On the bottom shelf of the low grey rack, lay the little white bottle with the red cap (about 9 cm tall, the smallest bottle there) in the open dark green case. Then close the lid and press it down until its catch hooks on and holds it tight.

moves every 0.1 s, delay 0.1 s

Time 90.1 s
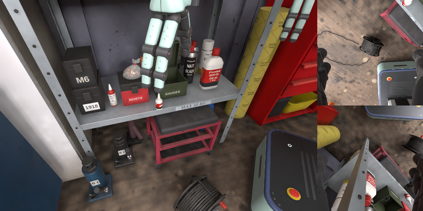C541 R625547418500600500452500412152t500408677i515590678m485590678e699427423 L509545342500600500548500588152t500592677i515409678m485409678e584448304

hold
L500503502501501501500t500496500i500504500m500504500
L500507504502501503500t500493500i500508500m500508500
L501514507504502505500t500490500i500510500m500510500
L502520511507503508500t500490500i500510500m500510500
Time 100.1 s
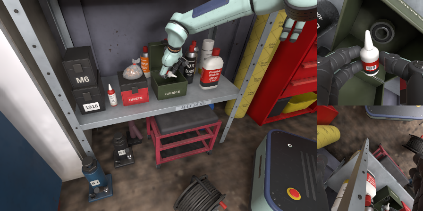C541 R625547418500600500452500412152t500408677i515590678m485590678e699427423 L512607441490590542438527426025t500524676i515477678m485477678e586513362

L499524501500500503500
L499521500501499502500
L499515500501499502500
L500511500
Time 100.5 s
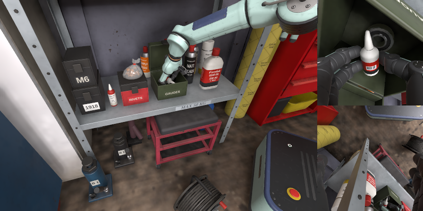C541 R625547418500600500452500412152t500408677i515590678m485590678e698427423 L512617441486590542437525426025t500524676i515477678m485477678e587520363

L500505500
hold
L500502499
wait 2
Lt500491498i500508498m500508498
Lt500501500i500501500m500501500
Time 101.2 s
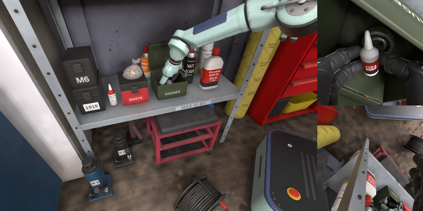C541 R625547418500600500452500412152t500408677i515590678m485590678e698427423 L512620441484589542437524426025t500524676i515476678m485476678e587521363

Li500499500m500499500
Lt500501500
Lt500501500i500500499m500500499
Lt500502500i500500499m500500499
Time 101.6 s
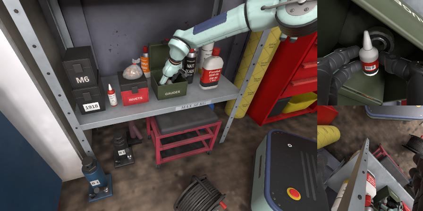C541 R625547418500600500452500412152t500408677i515590678m485590678e698427424 L512620441484589542437524426028t500524676i515474679m485474679e587521363

Lt500506500i500496499m500496499
L500502499t500509501i500495500m500495500
Lt500510502i500496500
Lt500510502i500499500m500499500
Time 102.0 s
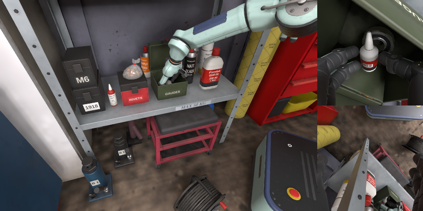C541 R625547418500600500452500412152t500408677i515590678m485590678e698427423 L512620442484589542437524426035t500528675i515470678m485470678e587521363

L500501498500500500500t500509502
L500498498501501501500t500509502
L500494498t500508502
L500491499501501501500
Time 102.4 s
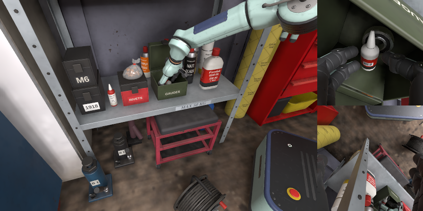C541 R625547418500600500452500412152t500408677i515590678m485590678e698427423 L512619441484589543436524427044t500535677i515469678m485469678e588520363

L501488500501501502500t500498500
L502485499501502503500t500495499
L501481498502502503500t500494499
L501478498503502504500
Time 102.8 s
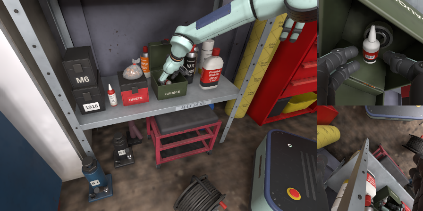C541 R625547418500600500452500412152t500408677i515590678m485590678e698427423 L512613441482587545434523428043t500535677i515469678m485469678e589513364

L502474498503503505500
L504469498504504506500
L505465498506504507500
L505462498507504508500
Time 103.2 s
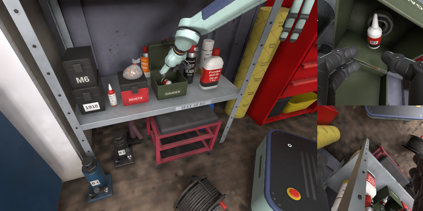C541 R625547418500600500452500412152t500408677i515590678m485590678e698427423 L513601440477583551429522433041t500532676i515469678m485469678e591499363

L504464498507504508500
L504469499506504507500e489467472
L504473499506504507500e485473469
L504475500506503506500e490478475
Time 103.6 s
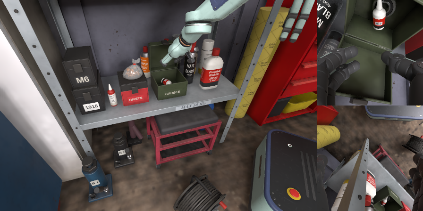C541 R625547418500600500452500412152t500408677i515590678m485590678e699427423 L515587440472574561424521439040t500532676i515469678m485469678e589482354

L504477501506503506500e496483484
L503479502507503505500e499487489
L502479503507503506500e499488489
L502478504508503506500e501489493
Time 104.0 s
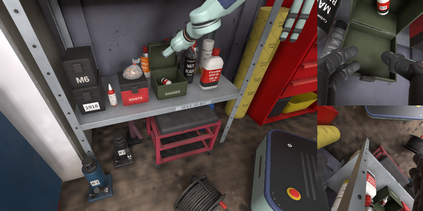C541 R625547418500600500452500412152t500408677i515590678m485590678e699427423 L516577440469565569420521444040t500532676i515469678m485469678e586474347

L502476507509503507500e506490499
L501474509511503508500
L499475512511503508500
L495477513511502507500
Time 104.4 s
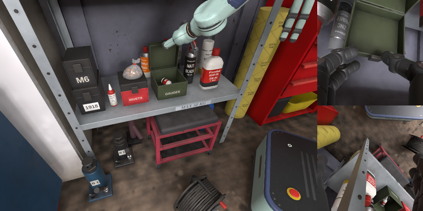C541 R625547418500600500452500412152t500408677i515590678m485590678e698427423 L517567444466552578416520450040t500532676i515469678m485469678e588470345

L493480520511502508500
L489483527511502509500
L483491535508503509500
L477500539505503509500
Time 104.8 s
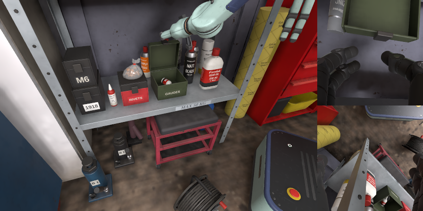C541 R625547418500600500452500412152t500408677i515590678m485590678e699427423 L513558454464535586412517456040t500532676i515469678m485469678e588473348

L477509537501502508500
L481516531497502507500
L485517523495501506500
L488517516494500505500
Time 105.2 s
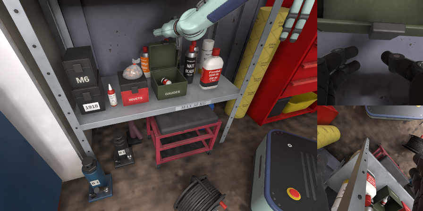C541 R625547418500600500452500412152t500408677i515590678m485590678e699427423 L505562469464532588409508460040t500532676i515469678m485469678e585491355

L491515511495500503500
L494511507496500502500
L496506503
L499502501499500501500
